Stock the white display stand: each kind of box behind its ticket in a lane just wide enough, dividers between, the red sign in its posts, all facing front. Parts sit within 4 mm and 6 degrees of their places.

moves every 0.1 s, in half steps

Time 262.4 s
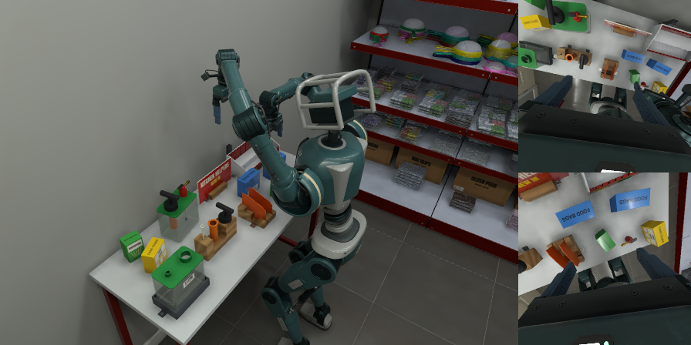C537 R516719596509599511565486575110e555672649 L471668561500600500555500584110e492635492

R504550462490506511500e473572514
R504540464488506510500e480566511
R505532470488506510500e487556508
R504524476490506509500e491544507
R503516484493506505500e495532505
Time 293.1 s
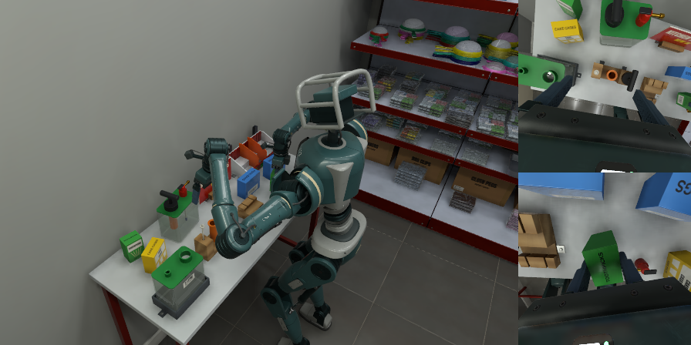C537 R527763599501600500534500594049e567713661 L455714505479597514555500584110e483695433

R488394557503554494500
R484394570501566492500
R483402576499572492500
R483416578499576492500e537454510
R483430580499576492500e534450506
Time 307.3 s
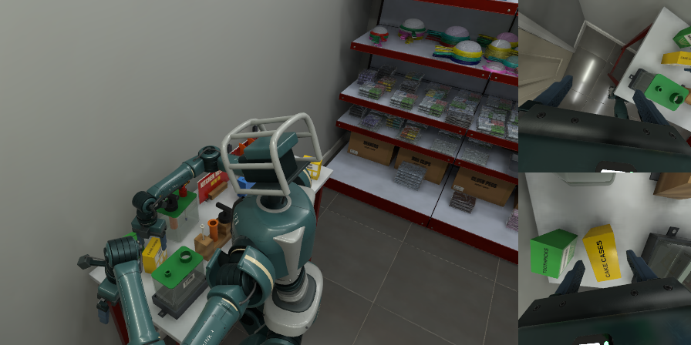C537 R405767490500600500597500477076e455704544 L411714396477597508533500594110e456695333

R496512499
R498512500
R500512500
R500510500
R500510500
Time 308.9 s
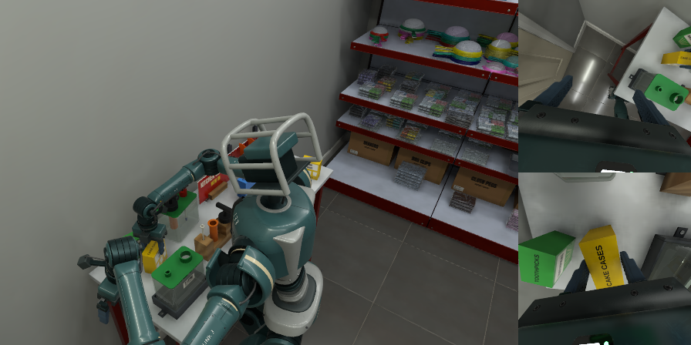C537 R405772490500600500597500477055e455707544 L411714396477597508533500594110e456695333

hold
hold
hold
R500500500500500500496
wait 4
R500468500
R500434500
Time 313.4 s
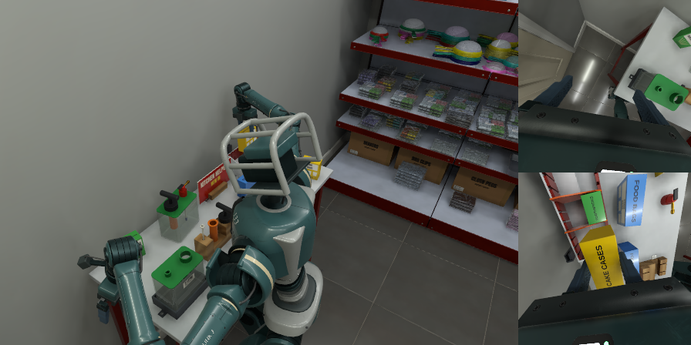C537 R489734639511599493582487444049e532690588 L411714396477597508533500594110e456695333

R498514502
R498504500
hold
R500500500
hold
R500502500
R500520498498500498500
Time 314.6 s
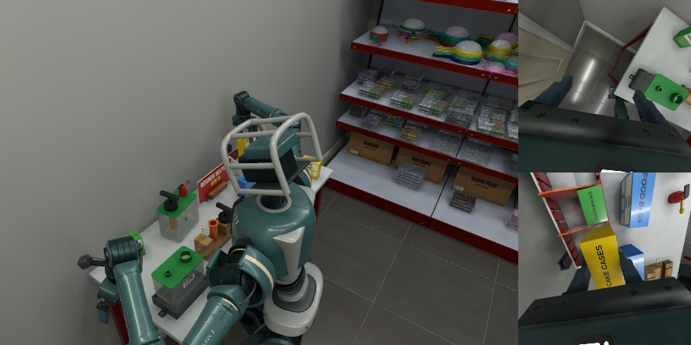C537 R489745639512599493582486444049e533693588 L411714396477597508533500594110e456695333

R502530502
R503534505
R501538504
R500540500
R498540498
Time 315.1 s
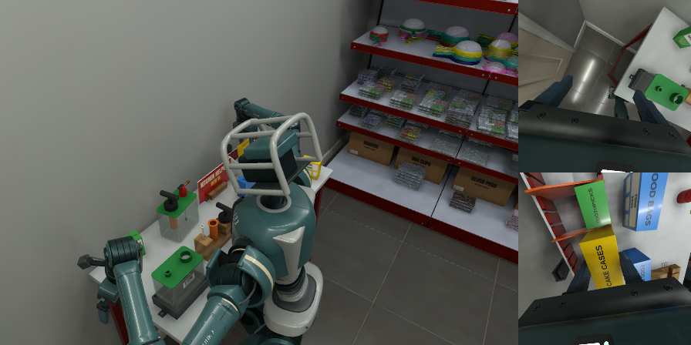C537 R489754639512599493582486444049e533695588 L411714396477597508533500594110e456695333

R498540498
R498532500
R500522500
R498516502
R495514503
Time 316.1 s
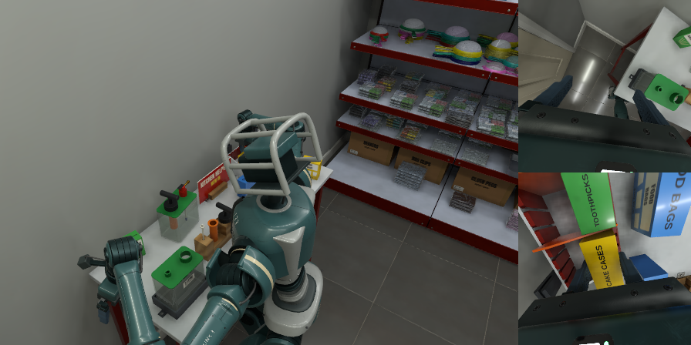C537 R490767639505600498582495444049e540699588 L411714396477597508533500594110e456695333

R505522497503500507500
R503512496501500504500
R500504498
hold
hold
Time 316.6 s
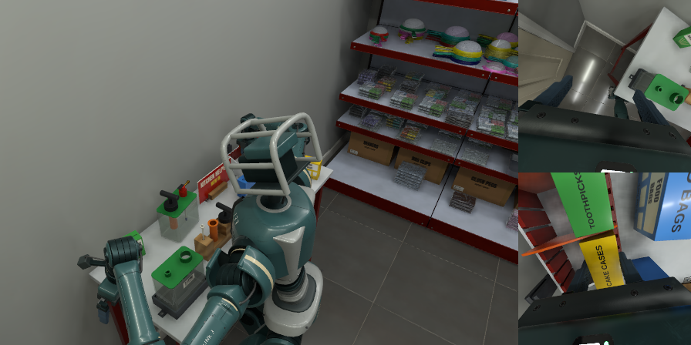C537 R491770638501600500583499444049e543701587 L411714396477597508533500594110e456695333

R500500500500500498510
R500500500500500498508
R500500500500500500500
hold
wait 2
R500474500500500500520
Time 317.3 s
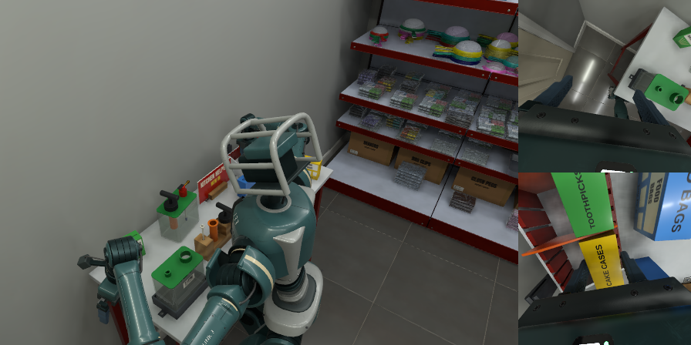C537 R491770638501600500583499444057e543701587 L411714396477597508533500594110e456695333

R498448498
R483436479500502500500
R467438456
R445438430500502500500
R431440414500504500500
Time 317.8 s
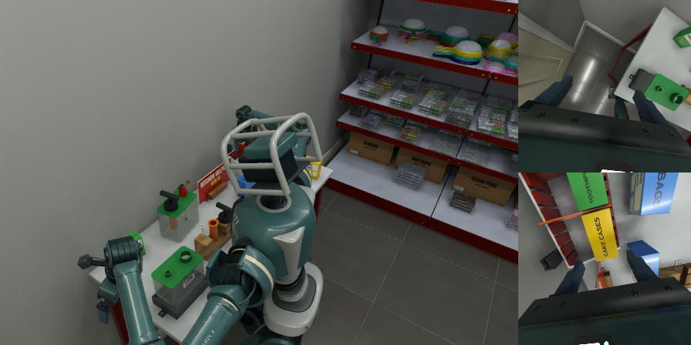C537 R484755630501600500582499443077e545700586 L411714396477597508533500594110e456695333

R425444404
R423448402498504500500
R423450402498504500500
R421452402500504500500e448466506
R421452402500504500500e445458503
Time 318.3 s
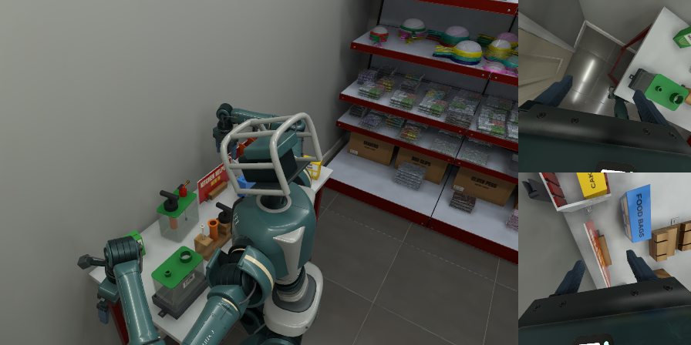C537 R466743607501600500580499440077e536695588 L411714396477597508533500594110e456695333

R421454400498504502500
R422458398498504502500
R419462399
R418466397500504500500
R418470397e411454477
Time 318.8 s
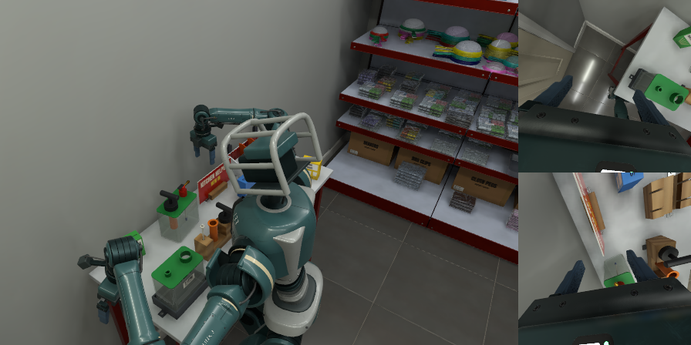C537 R443730578501600501578500437077e516684586 L411714396477597508533500594110e456695333

R418472397498504502500
R418474397498504502500
R418480395500504500500
R416484395500504500500
R416488395500504502500e407474438
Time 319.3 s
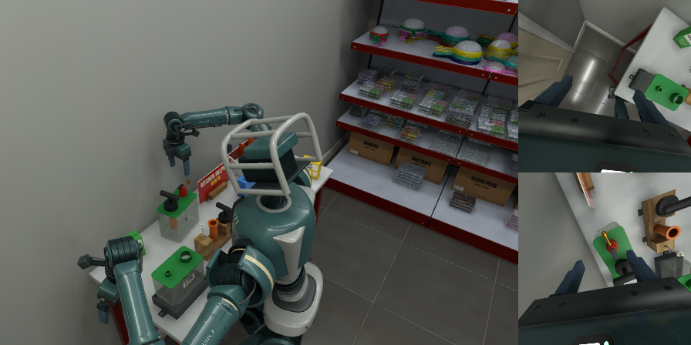C537 R423725553501600501576500435077e491675575 L411714396477597508533500594110e456695333

R418490395500504502500e412478431
R418494395500504502500e410486420
R416498395498504502500
R416506397500504502500
R418518397500504500500
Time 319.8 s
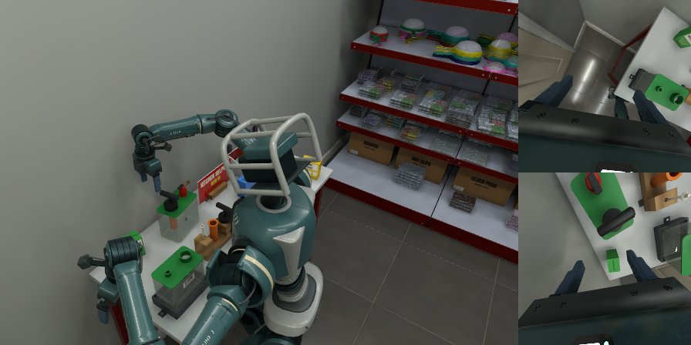C537 R399723523500600500573500431077e467672554 L411714396477597508533500594110e456695333

R423540402500504500500
R429564413500504502500
R442592434
R457612452
R474622473
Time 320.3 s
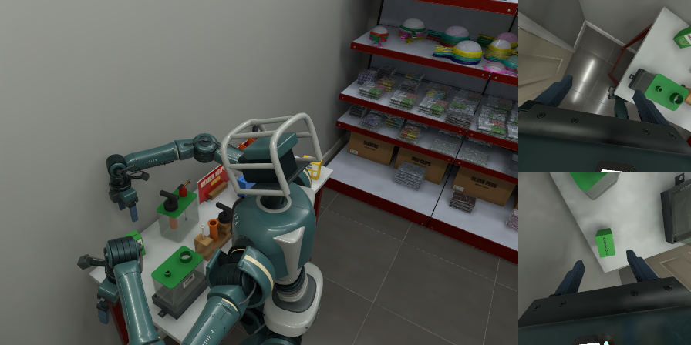C537 R383742502500600500571500429077e452685530 L411714396477597508533500594110e456695333

R486616489
R494590499500502502500
R498562502
R500534502
R500516502
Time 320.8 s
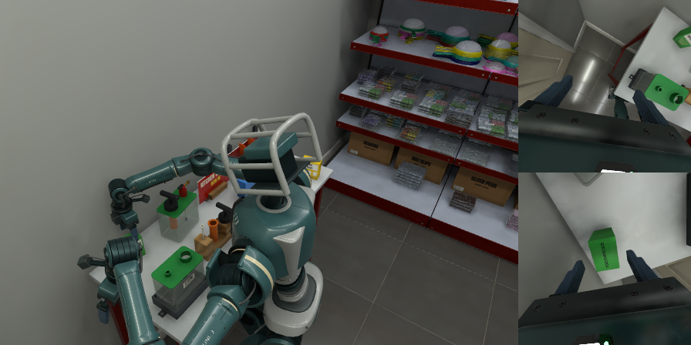C537 R381763501500600500570500429077e450696528 L411714396477597508533500594110e456695333

R498504500
hold
R500500500
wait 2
R500504500
R500510500
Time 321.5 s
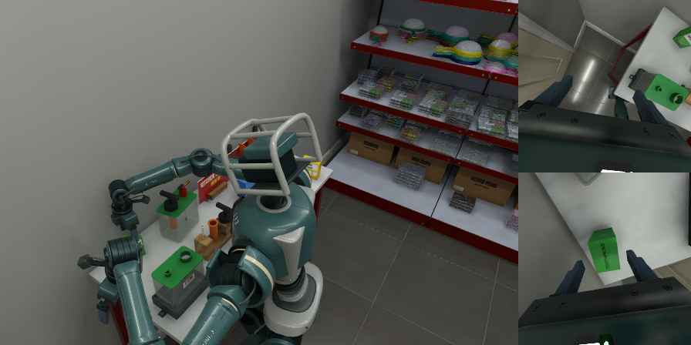C537 R381764501499600500570500429077e450697528 L411714396477597508533500594110e456695333

R500514500
R500512500
R502512498500502498500
R502512498
R500512498
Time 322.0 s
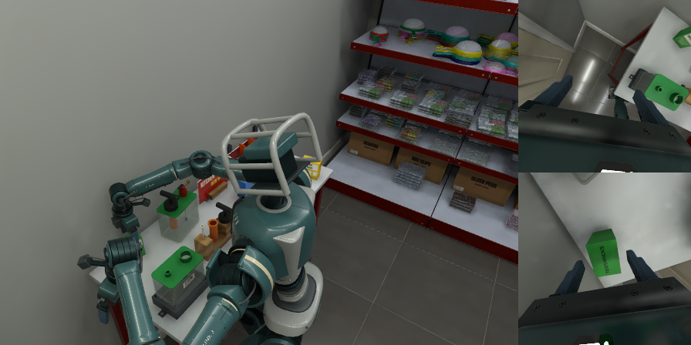C537 R381767501500600500570500428077e450699527 L411714396477597508533500594110e456695333

R500512500
R500512500
R500512502500502500500
R500512500
R500512500
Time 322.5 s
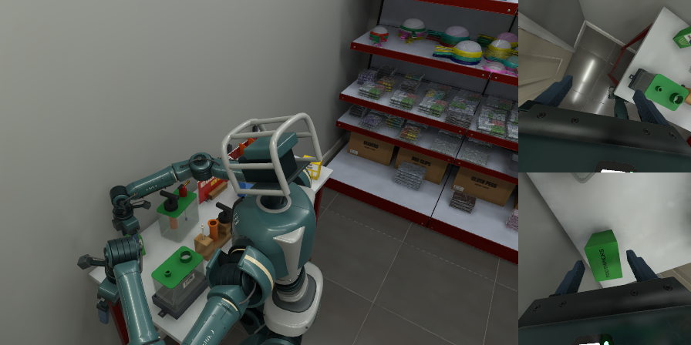C537 R381770501500600500569500428077e449701527 L411714396477597508533500594110e456695333

R500512500500502500500
R500510500
R500508500
hold
R500500500
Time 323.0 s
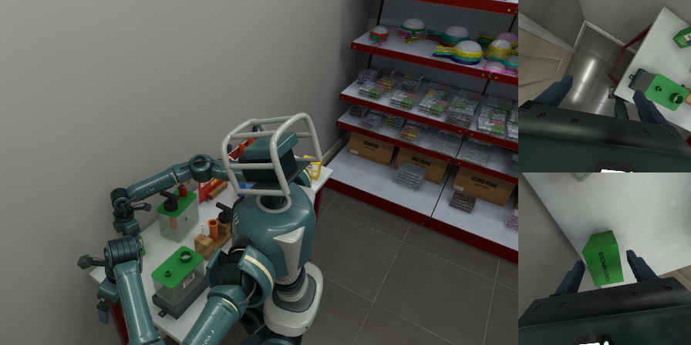C537 R381772501500600500568500427077e449702527 L411714396477597508533500594110e456695333

hold
R500498498500500500470
R500500500
R500500500
hold
hold
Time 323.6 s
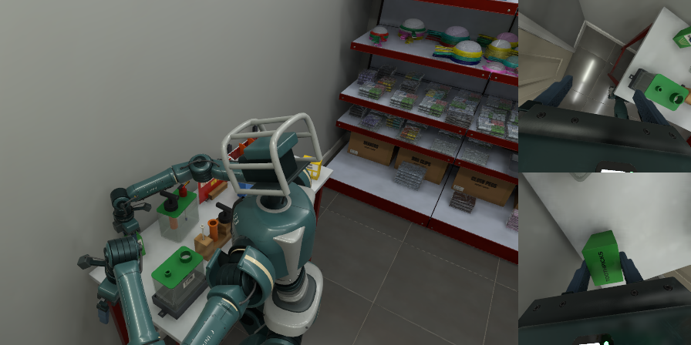C537 R381772501500600500568500427050e449702527 L411714396477597508533500594110e456695333

hold
hold
R500500500500500500496
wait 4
R502468500
R502434500
R502406500e507440509
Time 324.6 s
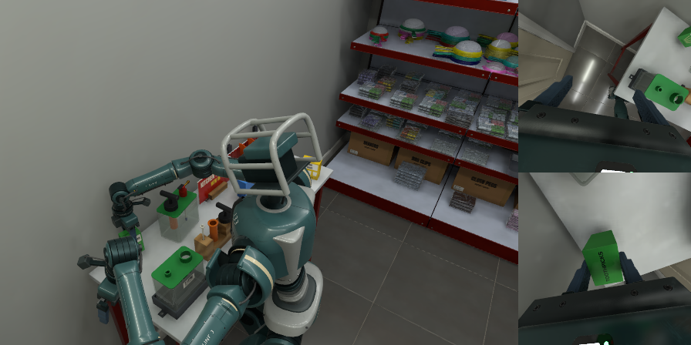C537 R381764501500600500568500427049e450698528 L411714396477597508533500594110e456695333

R504396499
R504388501
R504388499
R507388497
R513390492
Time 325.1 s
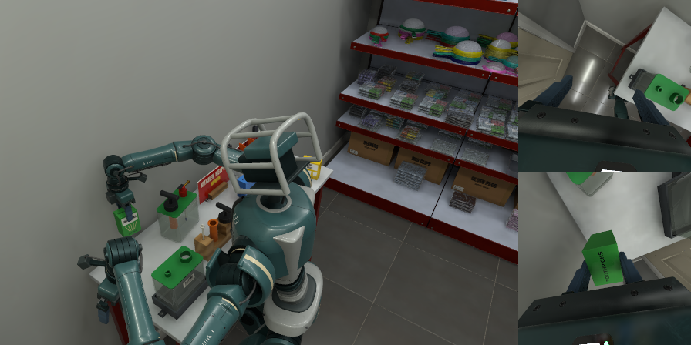C537 R383734500500600500568500427049e452683528 L411714396477597508533500594110e456695333

R525396484
R537402474
R551410464
R557418461
R551436464
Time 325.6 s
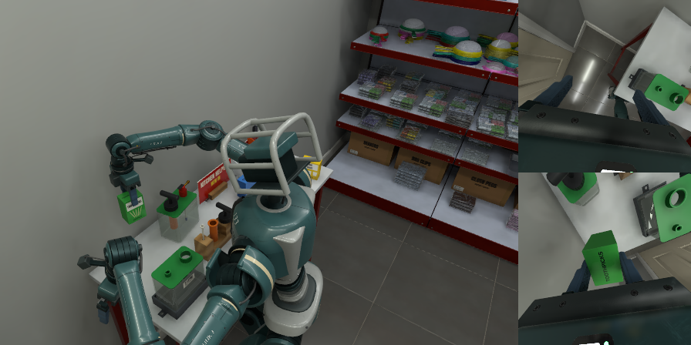C537 R393712493500600500568500427049e457668529 L411714396477597508533500594110e456695333

R537454474
R521476485
R507492495
hold
hold
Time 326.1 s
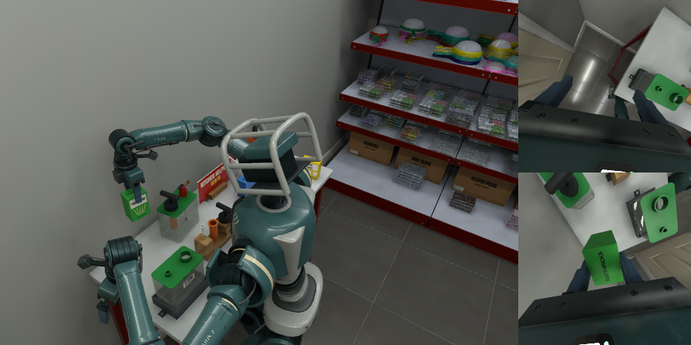C537 R398706489500600500568500427049e459665529 L411714396477597508533500594110e456695333

hold
hold
B500498499
B499494497
B499489495
B498485492
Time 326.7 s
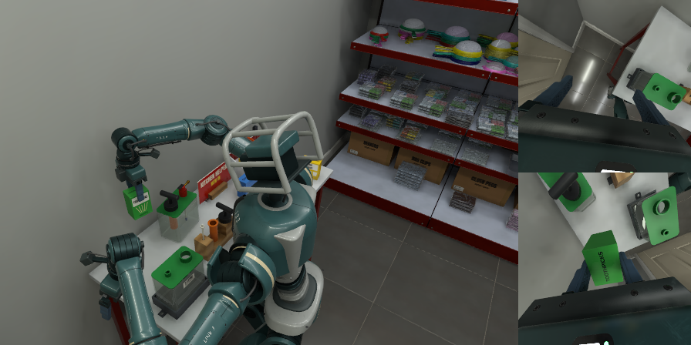C537 R399706493500600500567500426049e461665532 L411714400477597509534500594110e456695335

B498481490
B497477488
B497473487
B496470485
B496468484
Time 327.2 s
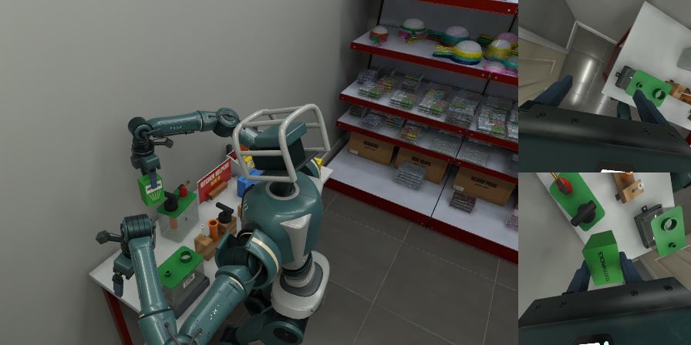C537 R408706511500600500564500423049e470665545 L415714417477597510538500592110e456695349

B495466483
B495463482
B495462480
B495461480
B495461480
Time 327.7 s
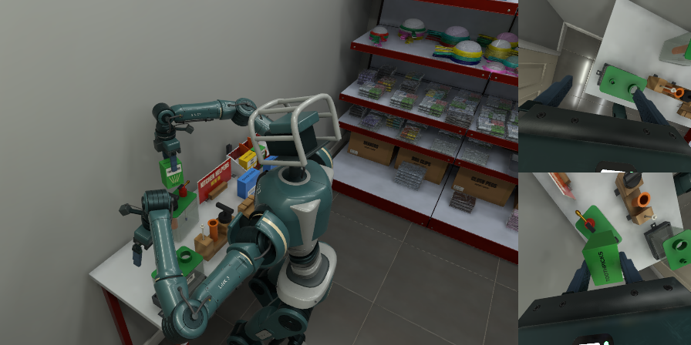C537 R421706536500600500558500419049e486665566 L422714442478597511545500589110e459695371

B495461480
B495461480
B495462481
B495464482
B495467483
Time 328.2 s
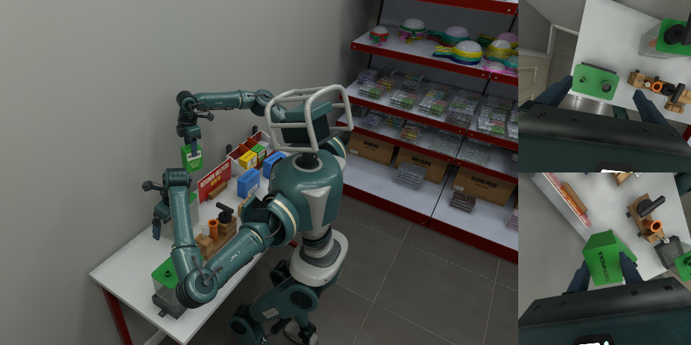C537 R437706560500600500553500415049e503665586 L431714466479597513551500586110e463695393

B496469485
B497472486
B497475487
B497479489
B498483492
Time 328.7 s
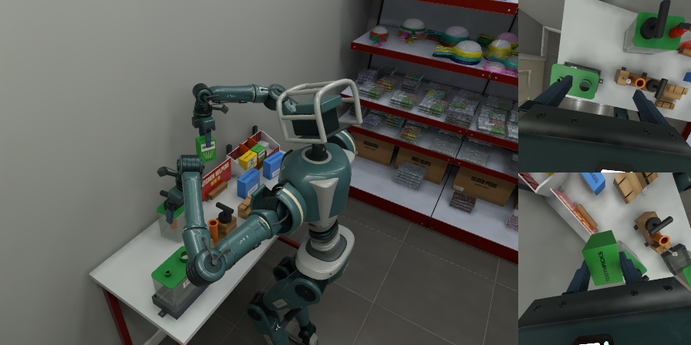C537 R447706575500600500549500413049e517665599 L438714481479597514555500584110e466695409

B498487494
B499491495
hold
hold
hold
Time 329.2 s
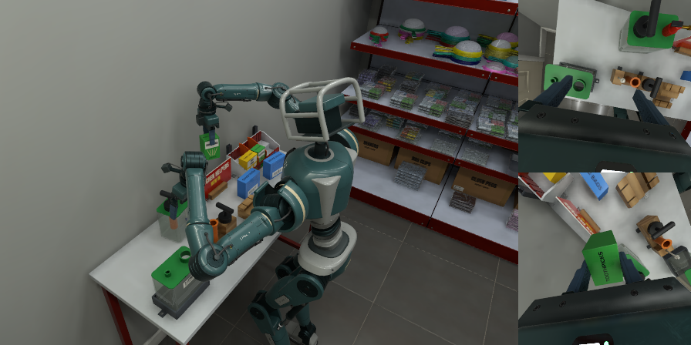C537 R451706580500600500547500412049e521665602 L440714486480597514556500583110e467695413

hold
hold
hold
hold
R512496524500496502500
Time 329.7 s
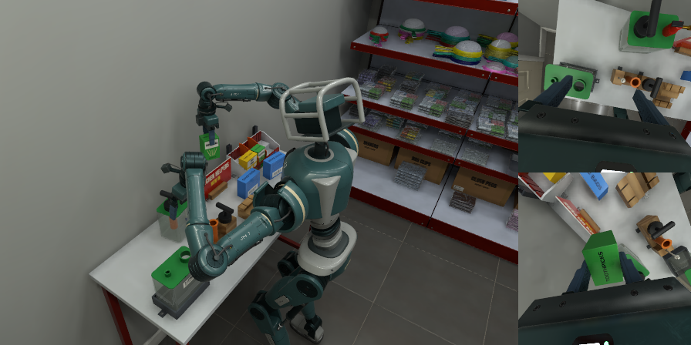C537 R451706579500600500548500412049e521665602 L440714485480597514556500583110e467695413

R524494553500492502500
R539502582497488504500
R546518599497484504500
R551526608495484503500
R553528610495484503500
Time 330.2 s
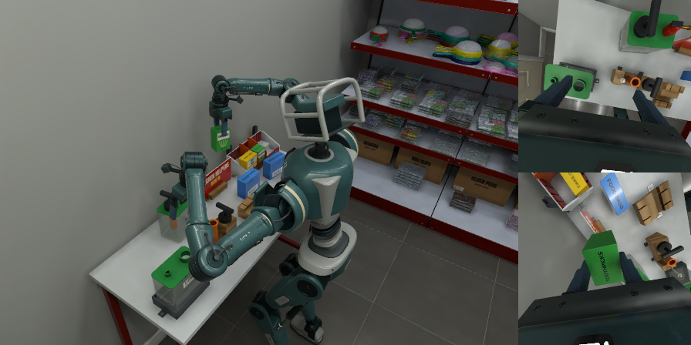C537 R461709600497600498557500418049e533667620 L440714486480597514556500583110e467695413

R553530610497482504500
R553532608497482506500e571528561
R551532608497484506500e569526550
R553532608497484504500e564528543
R553532608495482503500e559530536
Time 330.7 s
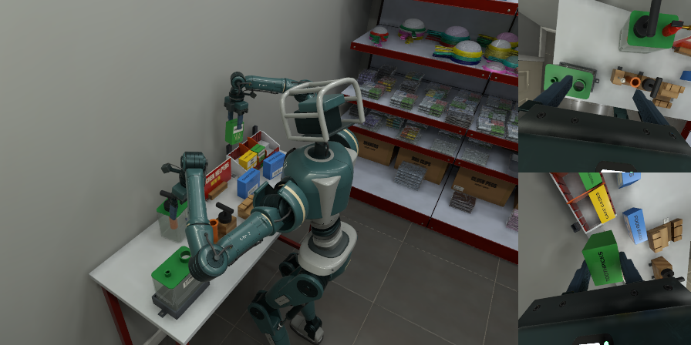C537 R476718631494600493570500429049e552675635 L440714486480597514556500583110e467695413

R551532608495482503500
R551534608495484503500
R551534606497484504500
R550534602497484504500
R544534588498486502500
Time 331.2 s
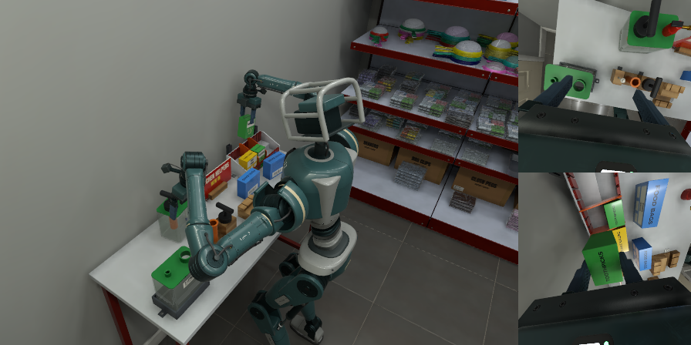C537 R490727659492599488580499440049e564683642 L440714486480597514556500583110e467695413

R530530564498490502500
R518526537500494500500
R508516515500496500500
R501510504
hold
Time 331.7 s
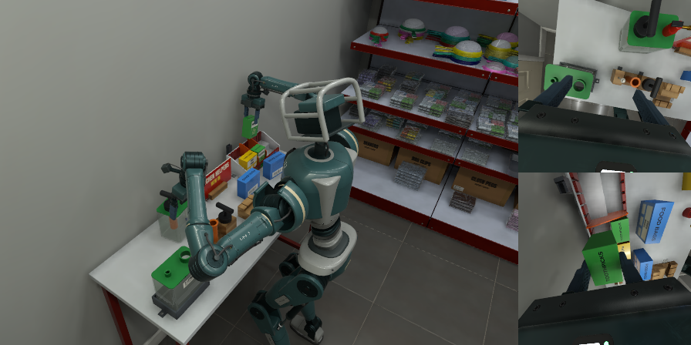C537 R493732666492599486583499444049e565686643 L440714486480597514556500583110e467695413

hold
hold
hold
R500518502
R499534506
R499538506500502500500
